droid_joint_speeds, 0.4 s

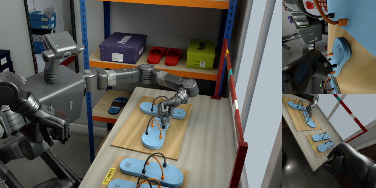R joints 123 66 -59 104 114 -96 1, 426 -278 255, 0 0 -100, 67 74 0, 10, tips 15 29 124, 15 65 125, 6 44 74, -10 41 66, -22 39 59. L joints 99 62 -81 77 149 -98 -155, 504 266 60, 29 -74 -60, 93 37 -1, 0, tips 13 -39 125, 17 -49 125, 6 -45 64, -10 -43 56, -22 -41 51. Torso joints 136. Base. Camera 994 -712 766, -48 75 -45, 84 55 3

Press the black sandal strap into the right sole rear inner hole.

[0.00, -0.01, 0.00, -0.01, 0.00, 0.00, 0.00, 0.89, 0.000, 0.000, 0.000, 0.000, 0.000, 0.000, 0.000, 0.000, 0.000, 0.000, 0.000, 0.000, 0.000, 0.000, 0.000, -0.04, -0.04, 0.00, -0.08, 0.03, -0.04, -0.01, 1.00, 0.002, -0.002, -0.001, 0.003, 0.002, -0.004, 0.000, 0.000, 0.000, 0.000, 0.000, 0.000, -0.001, -0.003, -0.001, -0.001, 0.000, 0.000, 0.000]
